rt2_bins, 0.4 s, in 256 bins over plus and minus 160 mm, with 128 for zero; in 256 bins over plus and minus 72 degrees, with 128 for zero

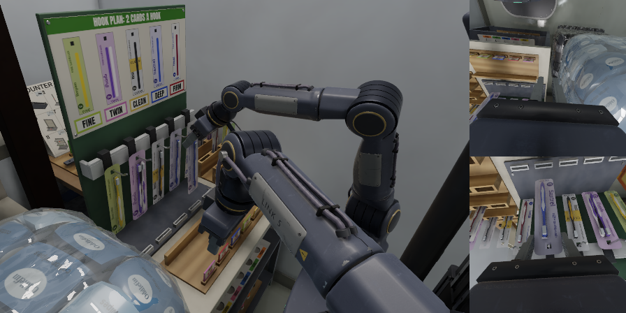R 589 -96 285, 63 1 -78, -1 100 0, 53. L 314 191 282, 21 0 -98, 0 100 0, 17. Base. Camera 124 518 721, 39 -75 -54, -86 -50 8

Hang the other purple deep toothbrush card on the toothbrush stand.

0 138 128 125 128 128 127 148 128 128 128 128 128 128 216 128 128 128
